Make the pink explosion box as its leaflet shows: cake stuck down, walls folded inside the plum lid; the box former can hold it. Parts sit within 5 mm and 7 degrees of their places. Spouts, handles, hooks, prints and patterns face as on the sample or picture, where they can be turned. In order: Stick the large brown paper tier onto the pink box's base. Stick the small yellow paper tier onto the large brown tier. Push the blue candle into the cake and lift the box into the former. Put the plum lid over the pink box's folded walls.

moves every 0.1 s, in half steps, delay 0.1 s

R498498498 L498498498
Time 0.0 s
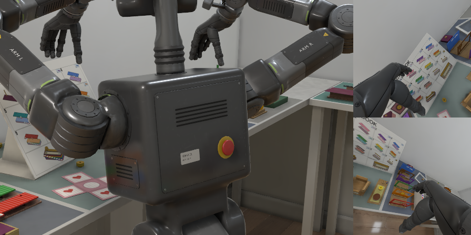C515 R524571674500600500436500577096t515488623i521606624m504606625r487607622l472604602e608540620 L429566644500600500564500423096t515512623i521394624m504394625r487393622l472396602e396539566

B499498502
B497492508
B493484517
B489475526
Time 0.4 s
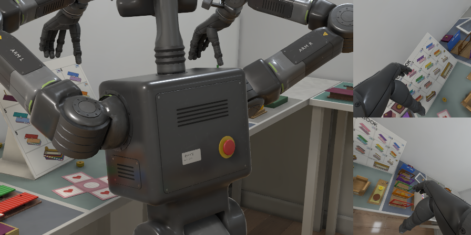C515 R524571675500600500434500575096t515488623i521606624m504606625r487607622l472604602e609540624 L429566643500600500566500425096t515512623i521394624m504394625r487393622l472396602e399539565

B486467534
B483459542
B481452549
B479447555
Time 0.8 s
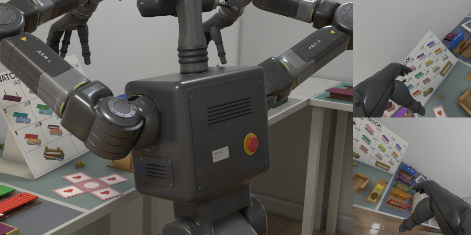C515 R526571682500600500426500567096t515488623i521606624m504606625r487607622l472604602e617540641 L436566639500600500574500433096t515512623i521394624m504394625r487393622l472396602e414539558

B478442560
B477438564
B476434567
B475432570
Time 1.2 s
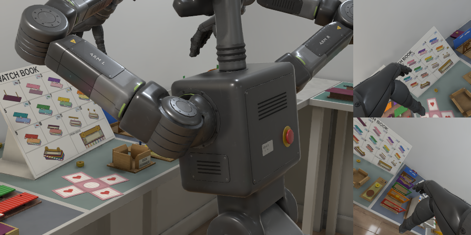C515 R527571693500600500415500553096t515488623i521606624m504606625r487607622l472604602e624540669 L446566635500600500585500447096t515512623i521394624m504394625r487393622l472396602e439539551

B474432570
B475433569
B475434568
B476436566
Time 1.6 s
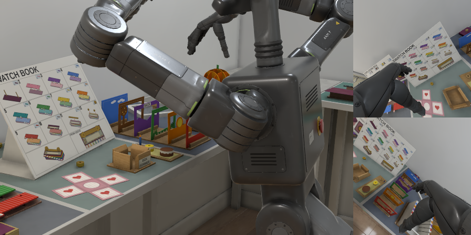C515 R527571706500600500406500535096t515488623i521606624m504606625r487607622l472604602e625540701 L459566633500600500594500465096t515512623i521394624m504394625r487393622l472396602e468539548

B477439563
B478444558
B480450552
B482456545
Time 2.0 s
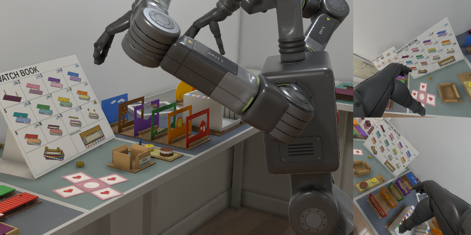C515 R524571716500600499402500518096t515488623i521606624m504606625r487607622l472604602e622540727 L469566633500600500598500482096t515512623i521394624m504394625r487393622l472396602e493539551

B485463539
L498500498 B488471530
B492479522
B495487513
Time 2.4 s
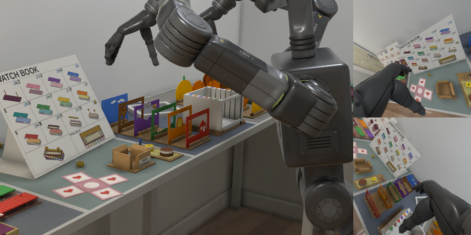C515 R521571721500600499400500509096t515488623i521606624m504606625r487607622l472604602e618540742 L475566633500600500600500491096t515512623i521394624m504394625r487393622l472396602e506539554

hold
hold
hold
hold
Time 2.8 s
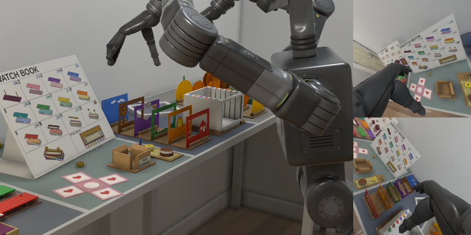C515 R521571721500600500400500508096t515488623i521606624m504606625r487607622l472604602e618540743 L475566633500600500600500492096t515512623i521394624m504394625r487393622l472396602e507539554

hold
hold
hold
hold
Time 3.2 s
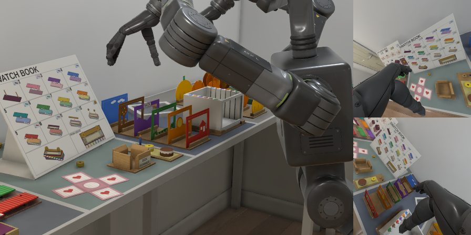C515 R521571722500600499400500508096t515488623i521606624m504606625r487607622l472604602e618540744 L475566633500600500600500492096t515512623i521394624m504394625r487393622l472396602e507539555

hold
Rm500497500
Ri498500500m500480498r500487501l500497502
Ri496500500m501453483r500460494l502476507
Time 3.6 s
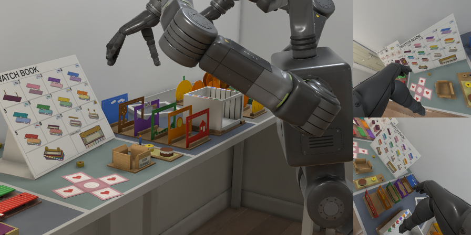C515 R521571722500600500400500508096t515488623i521606624m504599625r487603622l472604603e618540744 L475566633500600500600500492096t515512623i521394624m504394625r487393622l472396602e507539555

Ri495500500m502445459r502440468l506444494
Rm502462455r503451451l507440465
Ri498500500m501486468r503477455l504464454
Rl501492468
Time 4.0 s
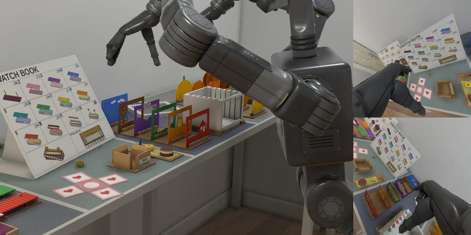C515 R521571722500600500400500508071t515488623i516604624m506544578r490540576l479538574e618540744 L475566633500600500600500492096t515512623i521394624m504394625r487393622l472396602e507539555

Rl500501486
Rr500500497
Rl501500497
R500502500498502500500
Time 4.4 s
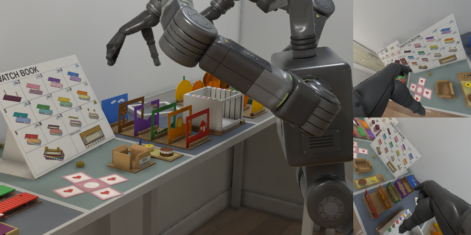C515 R521571722500600500400500508072t515488623i515606624m506544574r490540567l479539560e618540744 L475566633500600500600500492096t515512623i521394624m504394625r487393622l472396602e507539555

R502510502494504499500e496522514
R499520504490504499500e493538525
R497528504486506498500e488552533
R496536501482506498500e483558534
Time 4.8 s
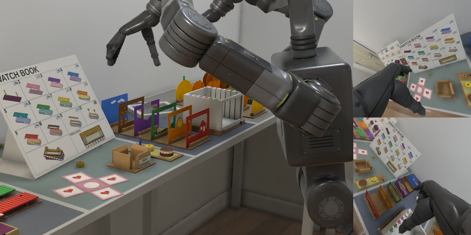C515 R520574723501600493401502511072t515488623i515606624m506544574r490540566l479539560e616546747 L475566633500600500600500492096t515512623i521394624m504394625r487393622l472396602e507539555

R492542497480508497500e475572539
R485548488480506495500e462578541
R479552477481506493500e448582542
R470554464481502493500e435584538
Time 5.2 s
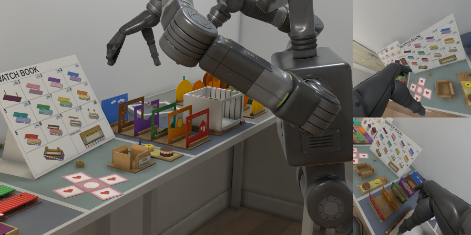C515 R518584721503598480401506515072t515488623i515606624m506544574r490540566l479539560e610560755 L475566633500600500600500492096t515512623i521394624m504394625r487393622l472396602e507539555

R464552451483500492500e419586536
R460550438485498492500e404578528
R457544428491496491500
R459536416495494493500e384554509
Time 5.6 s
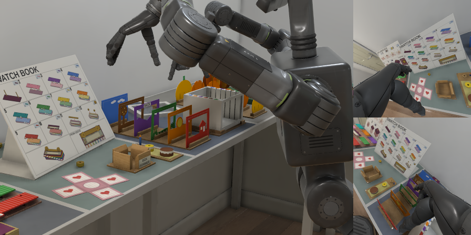C515 R511594710509595470402513513072t515488623i515606624m506544574r490540566l479539560e592576760 L475566633500600500600500492096t515512623i521394624m504394625r487393622l472396602e507539555

R460528408501492494500e379538498
R460518402506492497500e375518488 L502498498
R465512401512492500500e372504477
R472506404516494502500e379496470
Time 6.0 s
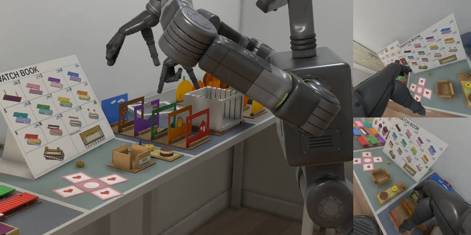C515 R503598692513596474402516508072t515488623i515606624m506544574r490540566l479539560e567581758 L474566633500600500600500492096t515512623i521394624m504394625r487393622l472396602e507539555

R478500410519494507500e388480461
R483494417519494509500e401468457
R486494423521494511500e411466456
R491492434519496511500e423464454
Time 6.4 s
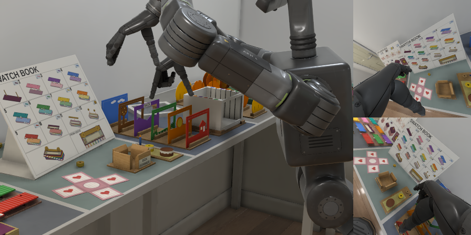C515 R499599676509599487401510506072t515488623i515606624m506544574r490540566l479539560e547576750 L475566633500600500600500492096t515512623i521394624m504394625r487393622l472396602e507539555

R491492444519498513500e435462455
R496490455515498512500e452466463
R498494466513498510500e464472469
R499492476509498507500e475480477
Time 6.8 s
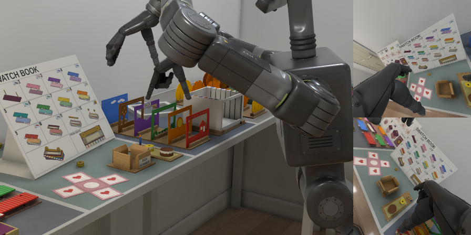C515 R497598668502600497400502505072t515488623i515606624m506544574r490540566l479539560e536569743 L475566633500600500600500492096t515512623i521394624m504394625r487393622l472396602e507539555

R500496484505500505500e484486484
R501496492
hold
hold
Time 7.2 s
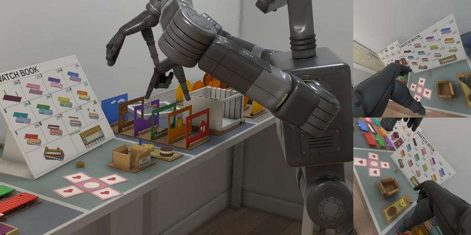C515 R496597666500600500400500505072t515488623i515606624m506544574r490540566l479539560e534567741 L475566633500600500600500492096t515512623i521394624m504394625r487393622l472396602e507539555

hold
hold
hold
R503498496
R504496497
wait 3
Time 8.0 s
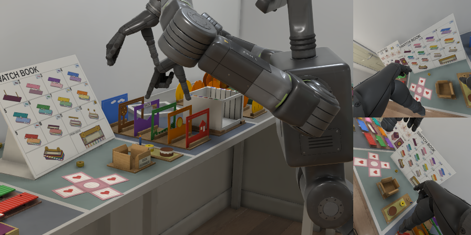C515 R497597666500600500400500505072t515488623i515606624m506544574r490540566l479539560e534567741 L475566633500600500600500492096t515512623i521394624m504394625r487393622l472396602e507539555

R500518498500502500500t500503501i500498501 L505498480
R500544498502506500500t500508502i500492502 L509498459
R502578498502508500500t500511501i500488501 L513498431
R503600496500508500500t500512500i500489500 L515498413
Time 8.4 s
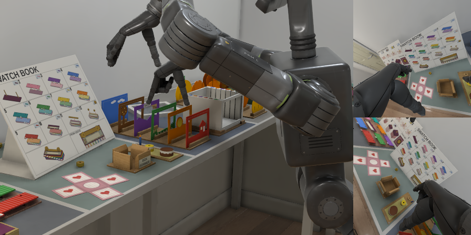C515 R497604666500600500400500508060t515495625i515596626m506544574r490540566l479539560e534571741 L476566627500600500600500492096t515512623i521394624m504394625r487393622l472396602e508540549

R502616498500508500500t500510500i500493499 L517498401
R502612498500508500500t500511500i500492500e498558500 L519498400e530516409
R502594498500508500500t500502500i500498500e498546498 L520498396e536518408
R502566498500506502500t500505500i500494500m501500499r500501498l500500499 L520498396e540520412
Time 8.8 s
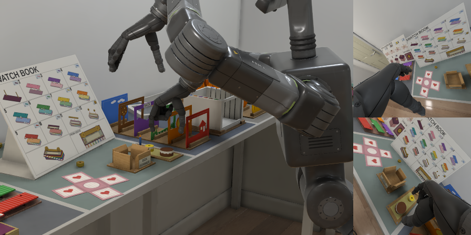C515 R497626666501600500401501514043t515507625i515586626m506544574r490540566l479539560e533582741 L479566608500600500600500492096t515512623i521394624m504394625r487393622l472396602e513544531

R502534498i500497500m501500500r500500499l500501500 L520498398e541526417
R502512500502502500500i500496500 L520498398e545530419
R500500500t500503500i500497500r500500501 L520498398e551532422
Rt500501500 L520498398e556532425
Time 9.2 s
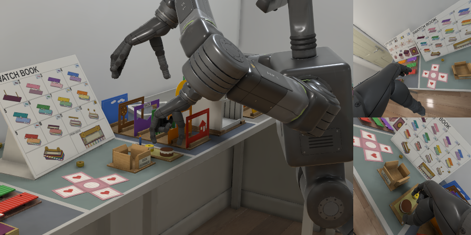C515 R497631666500600501401500516038t515510625i516582626m507544574r490540566l479540560e533584740 L482566588500600500600500492096t515512623i521394624m504394625r487393622l472396602e522549515

Rt500506500i500494500m500500498r500500499l500500499 L519498400
R502496500t500499500i499500500m499500500r499500500l500499500 L519496402
Rt500504500i500496500m499500500l500499499 L519498404
Rt500499500i500502500m500500501r500500501l500499500 L516498407
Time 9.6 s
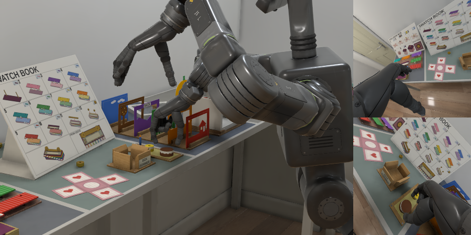C515 R497631666500600501401500516034t515513625i515579626m506544574r490540566l479539559e533584740 L486566569500600500600500492096t515512623i521394624m504394625r487393622l472396602e534556502

L514498423
L512498443
L508498469
Ri500501500
